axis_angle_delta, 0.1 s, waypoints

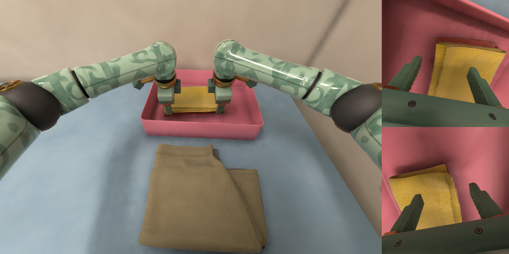R 637 -104 89, 28 -2 -96, -96 -1 -28, 75. L 638 78 84, 28 1 -96, 96 1 28, 75. Base. Head 0 50. Camera 179 0 486, 64 0 -77, 0 -100 0

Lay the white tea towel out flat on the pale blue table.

right position: -0.7 0.0 2.4; rotation: -0.33 -0.92 -0.23 0.4
left position: -0.8 0.0 2.5; rotation: -0.16 -0.98 0.15 0.7
base: 0.0 0.1 0.0
head: 0.0 -0.3
